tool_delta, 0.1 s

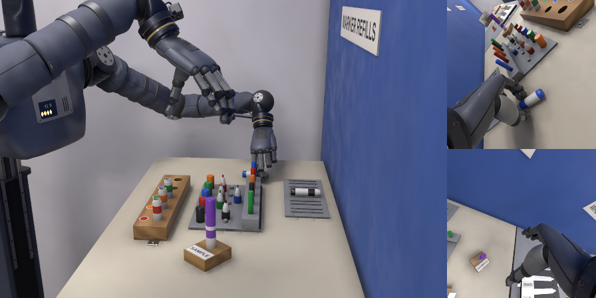R -45 193 821, 0 100 0, 92 0 -39, 96, tips 15 -12 123, 21 106 124, 4 106 125, -13 107 122, -28 104 102. L 108 500 1321, 12 99 -2, 16 0 99, 30, tips 15 -24 124, 24 -71 126, 6 -69 126, -10 -40 66, -22 -39 59. Base. Camera 517, 0 31 95, 100 1 0

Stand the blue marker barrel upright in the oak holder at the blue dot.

R500500500 L498500499500516499499t500500500i500501500m500500500r500500500l500500500 B500500500
